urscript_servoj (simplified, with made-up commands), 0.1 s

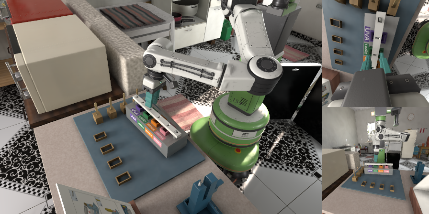R joints -53 74 95 116 -67 -87 12, 727 -55 147, 14 -5 -99, -96 -25 -13, 26. Torso joints 476. Base. Camera 1174 464 724, -52 -54 -66, -74 68 3
servoj([-0.9296, 1.2862, 1.6561, 2.0306, -1.1697, -1.5149, 0.2166])
rq_move(183)
set_torso([0.476])
set_base([0.000, 0.000, 0.0000])

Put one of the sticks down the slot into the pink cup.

servoj([-0.8705, 1.2102, 1.6041, 2.0873, -1.0851, -1.5785, -0.1680])
set_base([0.000, 0.000, -0.0002])
